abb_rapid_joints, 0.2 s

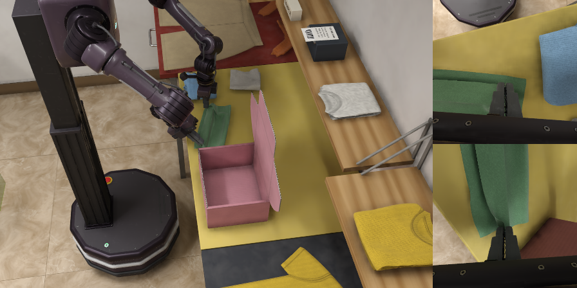R joints 55 27 -126 97 -15 -75 -120, 379 -129 39, 62 -19 -76, 72 -23 65, 2. L joints 48 20 -83 71 -67 -33 114, 428 67 41, 0 0 -100, 31 95 0, 2. Torso joints 909. Base. Camera 287 -1337 1397, 8 66 -75, 99 -14 -1
T_ROB_R: MoveAbsJ [55.4,27.1,-126.0,97.3,-15.4,-75.1,-119.9], vmax, fine, tool0;
T_ROB_R: g_MoveTo 1.8;
T_ROB_L: MoveAbsJ [48.3,19.5,-83.1,71.0,-66.8,-33.3,113.8], vmax, fine, tool0;
T_ROB_L: g_MoveTo 1.7;
Set_torso [908.6];
Set_base [0.0,0.0,0.0];

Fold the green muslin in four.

T_ROB_R: MoveAbsJ [54.6,25.4,-127.0,95.3,-14.7,-75.4,-119.5], vmax, fine, tool0;
T_ROB_R: g_MoveTo 4.7;
T_ROB_L: MoveAbsJ [47.5,19.8,-83.7,70.8,-64.8,-33.7,112.7], vmax, fine, tool0;
T_ROB_L: g_MoveTo 0.0;
Set_base [0.2,0.0,0.0];
